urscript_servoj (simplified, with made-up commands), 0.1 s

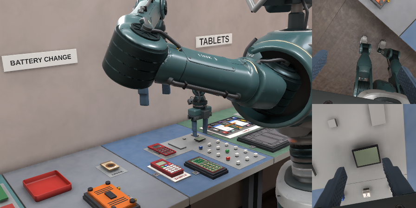R joints 69 66 -93 77 -93 66 -144, 453 -467 867, 0 1 -100, -42 -91 -1, 56. L joints 117 55 -86 123 118 -103 72, 328 202 1210, -1 -1 -100, 0 -100 1, 110. Torso joints 478. Base. Camera -45 920 1401, 45 -86 -26, -89 -45 -4
right: servoj([1.1977, 1.1605, -1.6299, 1.3457, -1.6157, 1.1453, -2.5095])
right: rq_move(125)
left: servoj([2.0454, 0.9669, -1.4990, 2.1512, 2.0666, -1.7944, 1.2516])
left: rq_move(0)
set_torso([0.478])
set_base([0.000, 0.000, 0.0000])

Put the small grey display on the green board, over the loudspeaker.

right: servoj([1.1749, 1.1314, -1.6288, 1.2770, -1.6057, 1.1223, -2.5505])
set_base([0.000, 0.000, 0.0001])
